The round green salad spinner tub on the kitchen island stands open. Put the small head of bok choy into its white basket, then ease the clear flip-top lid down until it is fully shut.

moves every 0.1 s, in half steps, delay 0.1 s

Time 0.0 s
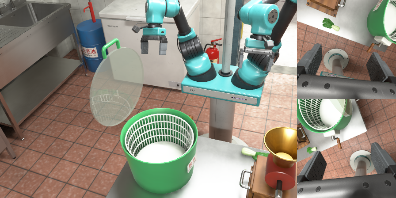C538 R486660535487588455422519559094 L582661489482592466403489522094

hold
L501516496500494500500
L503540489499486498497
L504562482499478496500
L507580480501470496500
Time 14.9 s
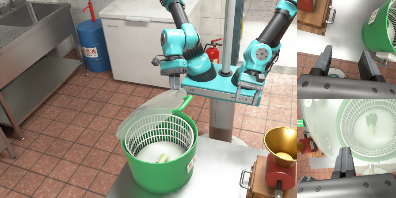C538 R507672479498577437414531541000 L573693476467579448407482533056

R532580479500496500500
R528578482500496500500
R521568486
R514558492500498500500
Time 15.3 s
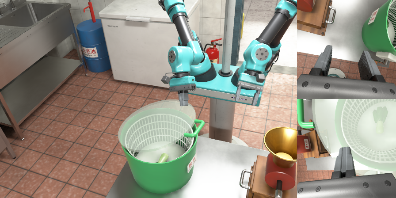C538 R515689474500577436413532538000 L573693476467579448407482533056

R509546496
R505538497
R504528499
R502524499
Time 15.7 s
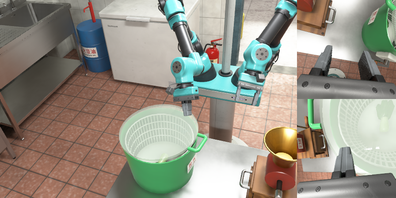C538 R517700472501577436413532537000 L573693476467579448407482533056

R502520499
R502518499
R502512499
hold
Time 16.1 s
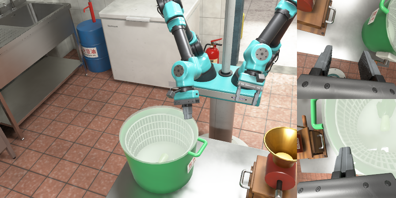C538 R517704472500576436413532537000 L573693476467579448407482533056

hold
R501488502
R500466506502500499526
R500440516
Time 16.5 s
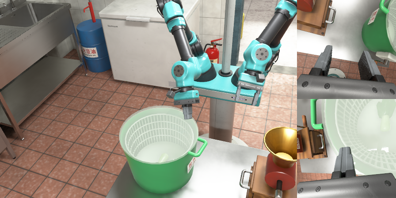C538 R517703472501577436413532537000 L573693476467579448407482533056

R499426529500500500540
R500424546498500501539
R498436556500500500540
R501448558500500500540 L500500500
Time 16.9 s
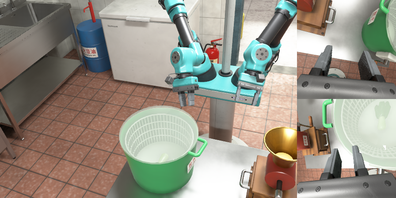C538 R517689479501576436413532537030 L573693476467579448407482533056

R499462552
R500478531
R501494510
hold
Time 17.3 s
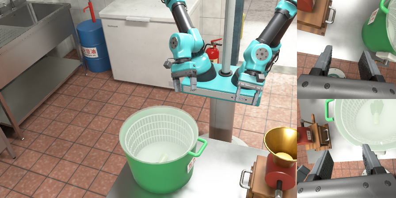C538 R517680489501576435413532537066 L573693476467579448407482533056

hold
hold
hold
hold
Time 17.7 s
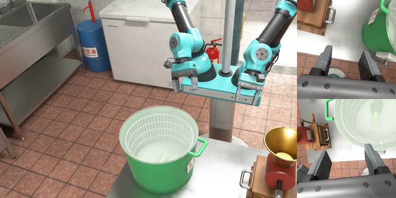C538 R517680490501576436413532537070 L573693476467579448407482533056

hold
hold
hold
hold
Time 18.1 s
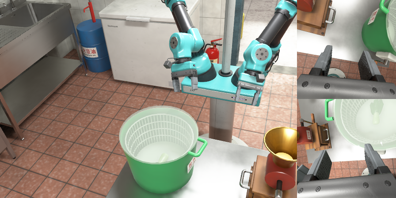C538 R517680489501576436413532537070 L573693476467579448407482533056

done
